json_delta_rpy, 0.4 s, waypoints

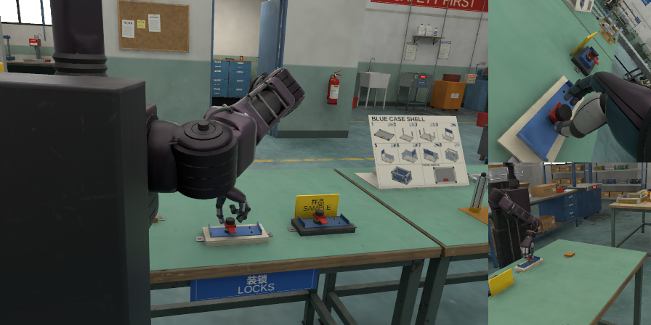R 469 -190 58, 0 -1 -100, 39 -92 1, 36, tips 13 15 105, 20 64 105, 5 64 105, -8 34 55, -17 33 50. Base. Camera -447 -227 504, 95 1 -30, 3 -100 5

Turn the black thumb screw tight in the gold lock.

{"arm": {"position": {"x": -0.5, "y": 0.8, "z": 7.1}, "grip": 0.49, "thumb": {"thumb_x": 0.1, "thumb_y": -4.5, "thumb_z": 0.0}, "index": {"index_x": 0.0, "index_y": 4.6, "index_z": 0.0}, "middle": {"middle_x": 0.0, "middle_y": 4.6, "middle_z": 0.0}, "ring": {"ring_x": 0.0, "ring_y": 0.0, "ring_z": 0.2}, "little": {"little_x": -0.6, "little_y": 0.3, "little_z": -0.7}}}
